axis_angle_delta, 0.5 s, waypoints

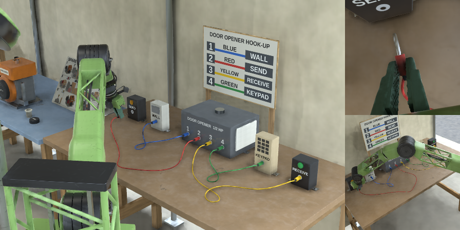R 1144 145 841, 29 -22 -93, -59 -81 0, 12. Base. Camera -1322 -486 1880, 92 14 -38, 14 -99 -2

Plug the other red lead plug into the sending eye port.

position: 3.0 -1.0 -0.4; rotation: -0.01 -0.31 -0.95 1.7; gripper: 0.0
base: 0.0 0.0 0.0
